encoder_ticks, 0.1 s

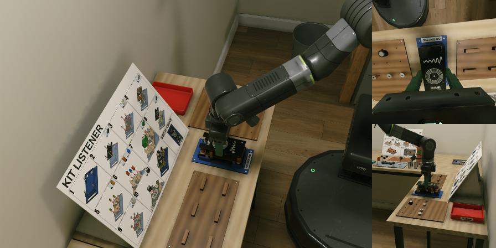R joints 52 41 72 0 66 32, 351 -481 62, 0 0 -100, 99 10 0, 57. Torso joints 369. Camera 978 -239 995, -55 -31 -78, -41 91 -8
2640,2520,2873,2045,2800,2416,57,369

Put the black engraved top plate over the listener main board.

2639,2525,2877,2045,2789,2417,47,369
